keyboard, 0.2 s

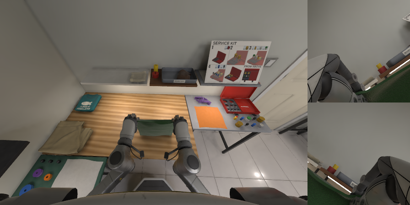R 122 516 321, -1 60 80, -1 -80 60, 0, tips 17 42 135, 25 53 135, 8 55 137, -11 51 132. L -102 516 332, 8 60 80, -6 80 -60, 0, tips 17 -41 135, 25 -52 135, 6 -53 136, -11 -51 131. Base. Head 0 48. Camera 848, 0 74 67, 100 0 0

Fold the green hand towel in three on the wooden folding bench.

R> d2 r20 w8 L> d1 r19 w8 i1
